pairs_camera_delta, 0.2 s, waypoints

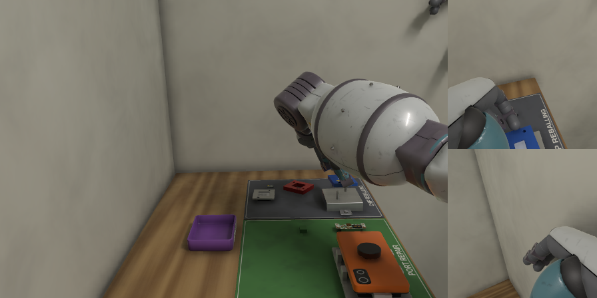R 542 -311 954, -64 75 -17, -65 -42 63, 119, tips 21 -14 152, 30 130 154, 6 130 155. L 259 67 939, 43 87 23, 0 26 -97, 29, tips 25 -24 136, 25 -92 136, 9 -55 78. Camera 397, -6 -96 -28

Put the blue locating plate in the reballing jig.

R: position x=+0 y=+0 z=+0 rotation rx=+0.0 ry=+0.0 rz=+0.1 | L: position x=+2 y=+2 z=+0 rotation rx=+0.3 ry=+4.8 rz=+1.4 grip=-15 thumb thumb_x=+1 thumb_y=-19 thumb_z=-6 index index_x=+3 index_y=+17 index_z=-6 middle middle_x=+0 middle_y=+0 middle_z=+0
